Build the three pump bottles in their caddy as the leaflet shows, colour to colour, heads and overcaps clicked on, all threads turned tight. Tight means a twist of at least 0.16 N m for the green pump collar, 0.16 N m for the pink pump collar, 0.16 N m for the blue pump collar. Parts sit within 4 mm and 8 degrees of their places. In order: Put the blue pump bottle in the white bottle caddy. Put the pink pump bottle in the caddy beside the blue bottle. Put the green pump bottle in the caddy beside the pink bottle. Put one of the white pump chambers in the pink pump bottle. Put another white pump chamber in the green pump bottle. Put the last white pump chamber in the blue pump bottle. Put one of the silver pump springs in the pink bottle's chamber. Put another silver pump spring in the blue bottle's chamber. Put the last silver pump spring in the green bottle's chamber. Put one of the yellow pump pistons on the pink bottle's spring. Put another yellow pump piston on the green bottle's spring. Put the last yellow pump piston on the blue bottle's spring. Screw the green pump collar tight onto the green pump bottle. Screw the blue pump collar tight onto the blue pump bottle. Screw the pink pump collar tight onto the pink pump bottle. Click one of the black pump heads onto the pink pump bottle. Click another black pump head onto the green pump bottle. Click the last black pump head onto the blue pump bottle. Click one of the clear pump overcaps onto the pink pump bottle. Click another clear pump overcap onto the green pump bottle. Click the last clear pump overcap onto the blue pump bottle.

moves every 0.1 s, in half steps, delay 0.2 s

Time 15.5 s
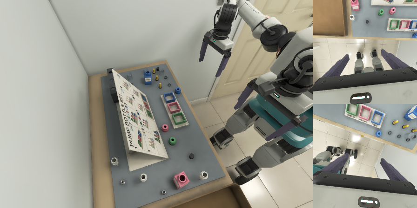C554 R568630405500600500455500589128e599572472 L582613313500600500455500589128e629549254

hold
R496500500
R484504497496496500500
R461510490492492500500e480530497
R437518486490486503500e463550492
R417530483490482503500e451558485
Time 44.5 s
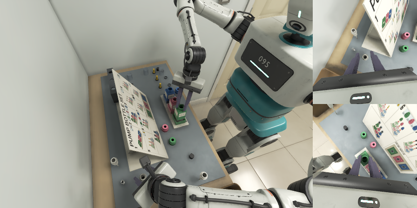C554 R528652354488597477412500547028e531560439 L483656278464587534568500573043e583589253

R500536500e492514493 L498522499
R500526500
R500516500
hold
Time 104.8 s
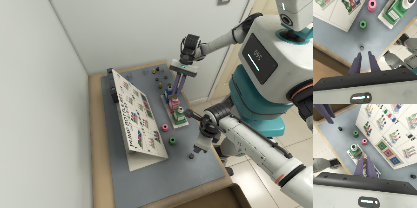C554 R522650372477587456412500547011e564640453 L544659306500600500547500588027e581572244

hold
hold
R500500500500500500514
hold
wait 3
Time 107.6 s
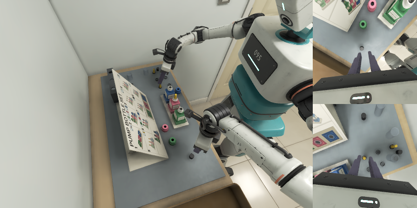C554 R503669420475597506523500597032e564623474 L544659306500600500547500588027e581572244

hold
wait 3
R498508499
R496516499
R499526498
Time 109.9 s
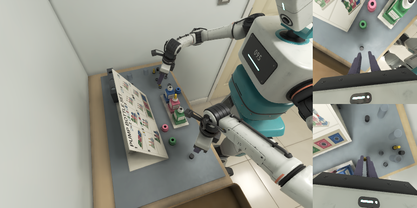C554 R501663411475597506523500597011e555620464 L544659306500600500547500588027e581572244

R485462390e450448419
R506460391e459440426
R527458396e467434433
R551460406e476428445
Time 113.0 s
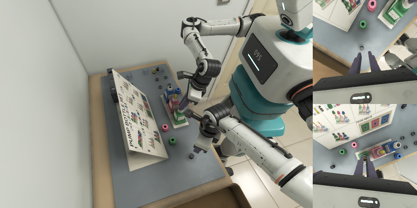C554 R528650355474596506523500597011e539588425 L544659306500600500547500588027e581572244

hold
R500502500500500500514
hold
hold
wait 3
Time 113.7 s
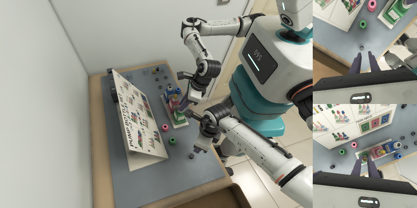C554 R528650355474596506523500597025e539588425 L544659306500600500547500588027e581572244

R500488500
R500468500
R494444513499496498507
R487428538499492496500e503448542
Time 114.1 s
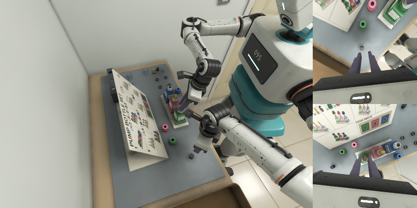C554 R528647355474596506523500597025e539587425 L544659306500600500547500588027e581572244

R477440568500488494500e507442577
R467474595498486491500e512478603
R463506610498484491500e519510616
R462524614500484492500
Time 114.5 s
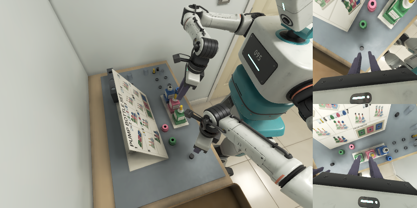C554 R523635368478598503515501599032e541578441 L544659306500600500547500588027e581572244

R462532612500484492500
R463538610500484492500
R463540610502484492500
R463540610502486494500
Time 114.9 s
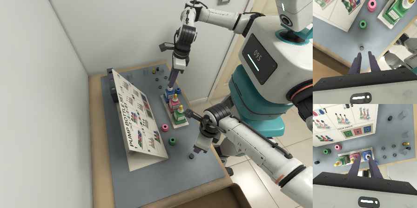C554 R515642393484599499502501600032e548584465 L544659306500600500547500588027e581572244

R463542608502486494500
R463542610502484492500
R463542610502484492500
R465542609502484492500
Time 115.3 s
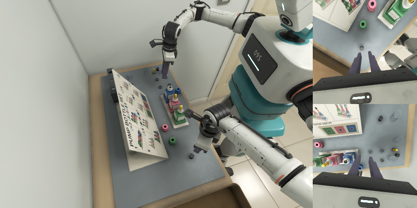C554 R505652420491600499489501599032e557590479 L544659306500600500547500588027e581572244

R465544609502484492500
R464546606502484494500
R466546597504486495500
R473544582503488497500
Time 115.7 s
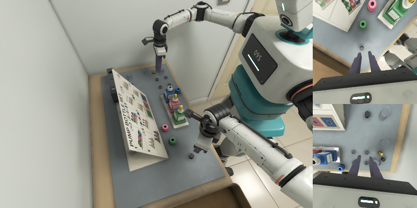C554 R498662444497600498477501597032e563594485 L544659306500600500547500588027e581572244

R479538559503490497500e499504498
R488528534502492499500
R494516515
hold
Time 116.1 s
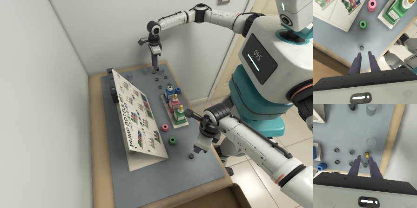C554 R494669455500600499471501596032e563595485 L543659306500600500547500588027e581572244

hold
R499500498500500500500
hold
hold
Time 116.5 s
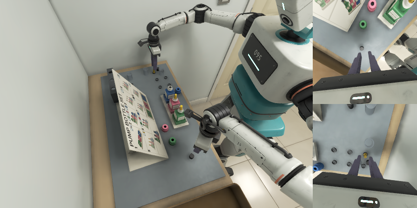C554 R494670455500600500471500596032e563596485 L544659306500600500547500588027e581572244

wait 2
R498506501
R496514501
R496524501
R498530499
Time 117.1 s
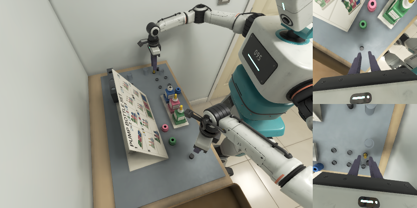C554 R493672455500600500471500596032e562597484 L544659306500600500547500588027e581572244

R502528501
R500522500500500500476
R500512500
hold
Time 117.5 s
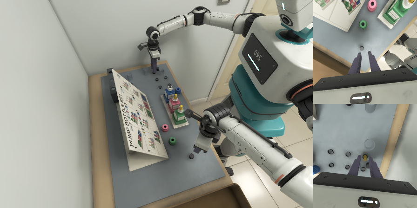C554 R493677455500600500471500596032e562599483 L544659306500600500547500588027e581572244

hold
hold
hold
R500496500 L498500501500496500531
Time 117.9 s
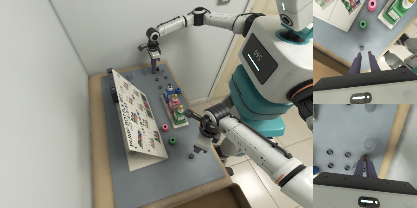C554 R493678455500600500471500596011e562599483 L544659306500600500547500588027e581572244

R500478500 L487504509500482500500
R501458496 L474510520500462500500
R511440470500504500500 L453518533500432500500
R523428440500508500500 L436524542500408500500e437496553
R532434417501510498500 L429528546500398500500e436498559
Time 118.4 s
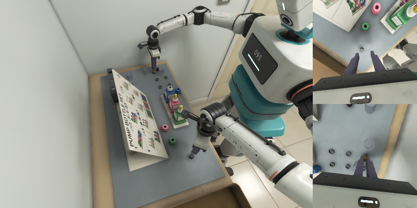C554 R494672454500600500471500596011e562596484 L539661309500600500527500596058e574572249

R535446404501512498500 L431530547502398501500e442506558
R538452396500512500500 L441532541501410502500e452510553
R540454397500512500500 L454532531499426502500
R540456397499512498500e469482464 L472526519499448502500
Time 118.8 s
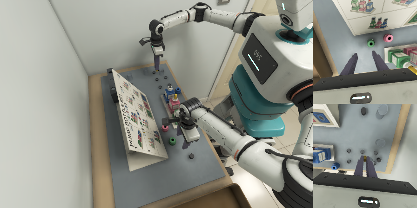C554 R501658436500600500479500598011e559592481 L524667319501600500455500589058e561572262

R540460395499512498500e463478454 L485518510502468501500
R540462395499512498500 L493510502502486501500
R540464397498512499500
R536472410498510499500 L500500500499500502500
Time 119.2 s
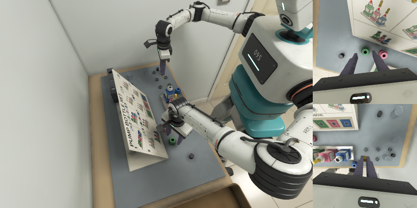C554 R510647410500600500489500599011e552588472 L519672323501600500427501568058e557575266

R529484425500508500500
R519498449500506500500
R510508472498504499500
R505508489
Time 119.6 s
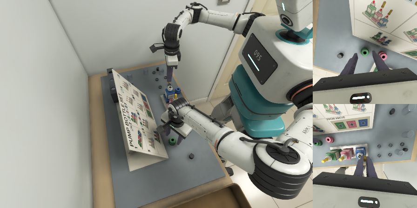C554 R517643394499600501495499600011e546587462 L519672323500600500427500568058e558575266

hold
hold
hold
hold
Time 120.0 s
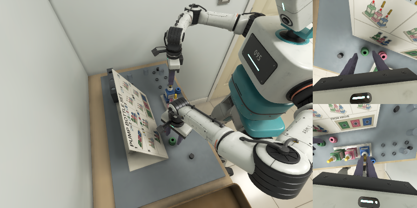C554 R518645392500600500497500600011e546587461 L519672323500600500427500568058e558575266

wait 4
R498502499 L498508499
R496506499 L497516497
R496512499 L499532498
R498516499 L500544500
R500518500 L499538502
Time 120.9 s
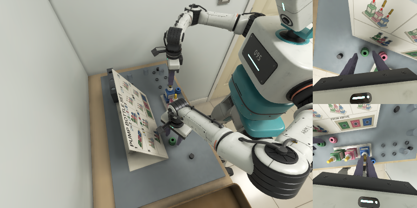C554 R517645392500600500497500600011e546588461 L518675323500600500427500568058e557577266

R502518501 L500524500
R502516501
R500514500
hold
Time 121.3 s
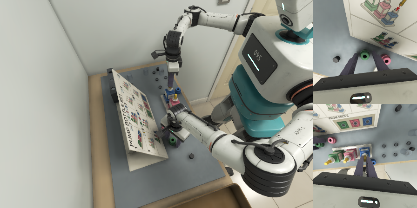C554 R517649392500600500497500600011e546590461 L519682323500600500427500568058e556580267

hold
hold
R500502500500500500514 L500500500500500500471
hold
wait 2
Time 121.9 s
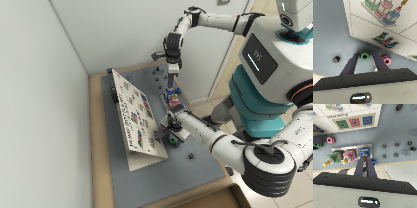C554 R517650392500600500497500600011e546590461 L519682323500600500427500568058e556580267

hold
hold
R500490500500500500533 L500490500
R500472500e499480498 L500468500e505478497
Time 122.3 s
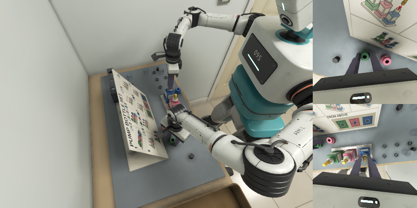C554 R517651392500600500497500600025e546591461 L519682323500600500427500568037e556580267

R508468508500488500500e502478507 L500436506500492500500e506462500
R523480523500466500500e512488524 L505406518500478500500e511450499
R533510536500446500500 L512390539500468500500e507444510
R541548545500432500500 L520394562501466498500e498444529
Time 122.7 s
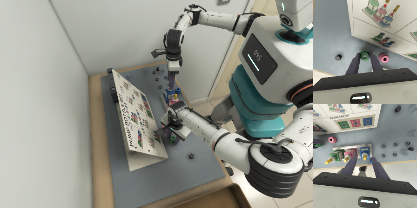C554 R518646393500600500489500599058e547587464 L519672324500600500423500564037e558573266

R545574548501426498500 L526406578499466498500e491444545
R543582545501424498500 L529416587499466498500
R537576538500430500500 L529430587500468500500
R529568529500440500500 L525448580502472501500
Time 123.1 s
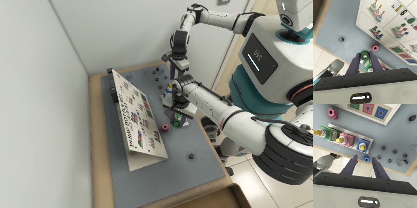C554 R527657403500600500442500581058e554594475 L523649338500600500409500542037e556560276

R519554520500454500500 L520470562502478501500
R509536511500470500500 L512494539501486498500
R503518503502484501500 L505506518
R500506500 L503506505502498501500
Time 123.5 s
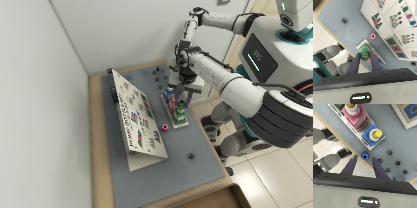C554 R533671409500600500414500551058e558599479 L528640353500600500403500524037e554556286

R500500500500500500500
hold
R500500500 L498500499
hold
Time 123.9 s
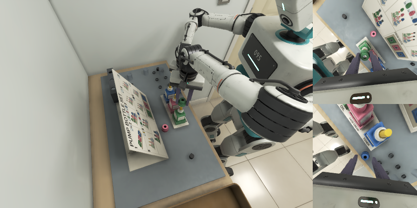C554 R533672409500600500412500547058e558599479 L529641355500600501403500523037e554556286

hold
hold
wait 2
L502512501
L502524501e496504505
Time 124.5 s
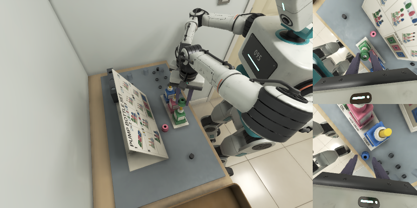C554 R533672409500600500412500547058e558599479 L529641355500600500403500523037e554556286

L502530501
L500532500
L500536500
L500536500
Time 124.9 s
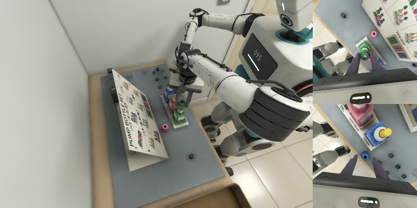C554 R533672409500600500412500547058e558599479 L529647355500600500403500523037e553558286

L502534501
L502532501
L500526500
L500518500
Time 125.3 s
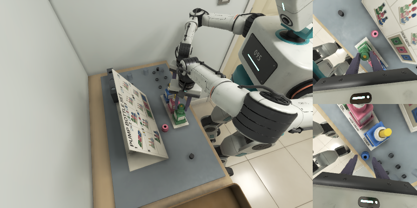C554 R533672409500600500412500547058e558599479 L529654355500600500403500523037e551562287

hold
hold
hold
L500502500500546500500e498504499
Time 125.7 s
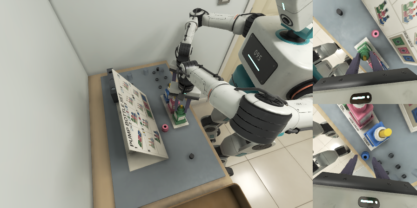C554 R533672409500600500412500547058e558599479 L529656355500600500403500523037e551563287

L500502500500594500500
L500502500500614500500
L500502500500616500500e497516495
L500502500500614500500
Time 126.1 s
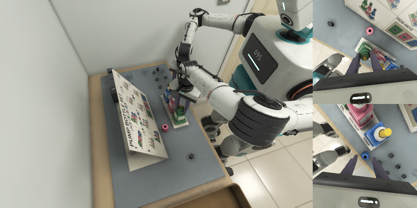C554 R533672409500600500412500547058e558599479 L529656355500600500438500578037e550565286

L500502500500614500500
L500502500502616501500e498516493
L500502500502616501500
L500502500502614501500
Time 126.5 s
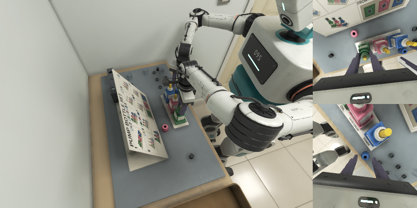C554 R533672409500600500412500547058e558599479 L529656354500600500508500600037e550569285

L500502500500614500500e497516495
L500502500501616498500e499510498
L500502500502616499500
L500502500502614501500e499512496
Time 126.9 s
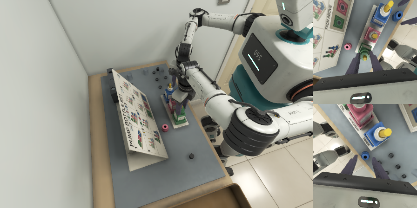C554 R533672409500600500412500547058e558599479 L529657354500600499581500559037e549572284

L500502500502614501500
L499502502501614498500
L499502502501614498500e499512498
L502502501501614498500
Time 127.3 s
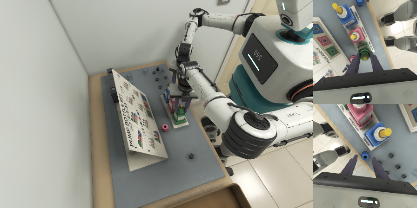C554 R533672409500600500412500547058e558599479 L529657354500600499597500477037e549575284

L502502501501612498500e499510496
L502502501501612498500
L500502500501614498500e501504498
L500502500501614498500
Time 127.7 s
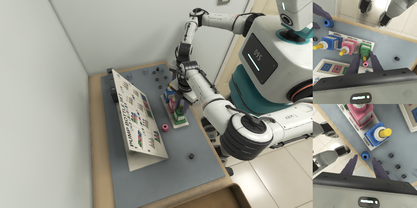C554 R533672409500600500412500547058e558599479 L529657354500600500547500412037e548576283

L502502501501614498500
L502502501500614500500e498510499
L502502501500614500500
L500502500500612500500e500504500
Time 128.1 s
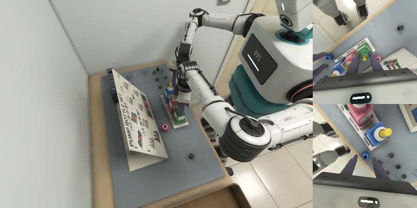C554 R533672409500600500412500547058e558599479 L529657355500600500463500407037e548578283

L500502500501604498500
L500502500501566498500
L500502500500524500500
hold
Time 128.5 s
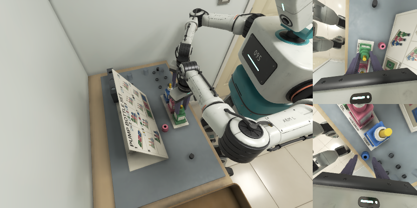C554 R533672409500600500412500547058e558599479 L529657355500600500412500453037e548580283

hold
L500502500500500500510
hold
hold
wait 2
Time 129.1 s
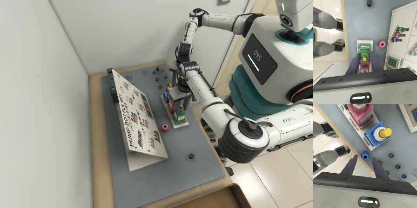C554 R533672409500600500412500547058e558599479 L529657355500600500410500455038e548580283

hold
L500500500500474500500
L500500500500428500500e499494502
L500500500500398500500
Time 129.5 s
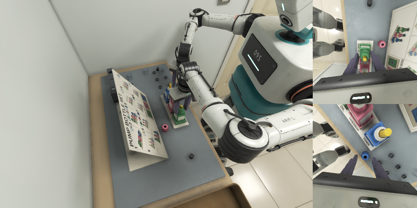C554 R533672409500600500412500547058e558599479 L529657355500600500418500442047e548580283

L500498500500390500500e501488502
L500500500500390500500
L500498500498388499500
L500498500498388499500e499492504
